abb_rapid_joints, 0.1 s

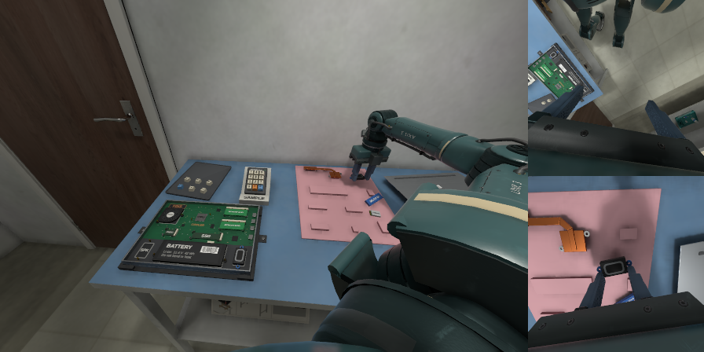R joints 106 98 -108 73 -92 87 8, 297 -684 49, 1 -1 -100, -55 -84 0, 41. L joints 158 36 -112 99 145 -104 59, 316 157 399, 0 0 -100, 0 100 0, 110. Torso joints 326. Base. Head -40 36. Camera 97 -56 450, 62 -52 -58, -64 -77 0
T_ROB_R: MoveAbsJ [106.5,97.7,-107.7,72.6,-91.8,87.1,8.5], vmax, fine, tool0;
T_ROB_R: g_MoveTo 40.6;
T_ROB_L: MoveAbsJ [157.5,36.1,-112.3,98.8,144.8,-103.9,58.7], vmax, fine, tool0;
T_ROB_L: g_MoveTo 110.0;
Set_torso [325.5];
Set_base [0.0,0.0,0.0];
Set_head [-39.9,35.5];

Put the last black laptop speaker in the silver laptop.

T_ROB_R: MoveAbsJ [107.7,99.7,-106.3,86.0,-92.7,89.8,12.9], vmax, fine, tool0;
T_ROB_R: g_MoveTo 29.6;
T_ROB_L: MoveAbsJ [157.6,36.1,-112.3,98.7,144.8,-104.0,58.7], vmax, fine, tool0;
